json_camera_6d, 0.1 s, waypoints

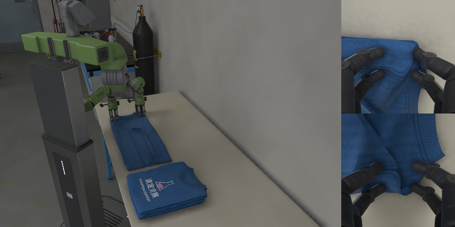R -228 4 2106, 2 89 46, -34 -42 84, 39, tips 18 -28 146, 18 27 147, -18 27 147, -18 -27 146. L -418 37 2045, 1 89 45, -34 -42 84, 38, tips 18 27 147, 18 -27 146, -18 -27 146, -18 28 147. Base. Camera 982, 0 -89 -46
{"right": {"position": [-0.228, 0.004, 2.106], "rotation": [-0.940, 0.171, -0.295, -0.341, -0.424, 0.839], "gripper": 0.039, "thumb": [0.018, -0.028, 0.146], "index": [0.018, 0.027, 0.147], "middle": [-0.018, 0.027, 0.147], "ring": [-0.018, -0.027, 0.146]}, "left": {"position": [-0.418, 0.037, 2.045], "rotation": [-0.941, 0.161, -0.298, -0.339, -0.423, 0.840], "gripper": 0.038, "thumb": [0.018, 0.027, 0.147], "index": [0.018, -0.027, 0.146], "middle": [-0.018, -0.027, 0.146], "ring": [-0.018, 0.028, 0.147]}, "base": [0.000, 0.000, 0.000]}

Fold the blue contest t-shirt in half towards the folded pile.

{"right": {"position": [-0.228, 0.008, 2.106], "rotation": [-0.940, 0.158, -0.303, -0.342, -0.428, 0.837], "gripper": 0.000, "thumb": [0.018, -0.007, 0.139], "index": [0.018, -0.001, 0.135], "middle": [-0.018, -0.002, 0.136], "ring": [-0.018, 0.000, 0.136]}, "left": {"position": [-0.418, 0.041, 2.045], "rotation": [-0.938, 0.165, -0.304, -0.346, -0.429, 0.834], "gripper": 0.000, "thumb": [0.018, 0.007, 0.139], "index": [0.018, 0.001, 0.136], "middle": [-0.018, 0.002, 0.136], "ring": [-0.018, -0.001, 0.136]}, "base": [0.000, 0.000, 0.000]}
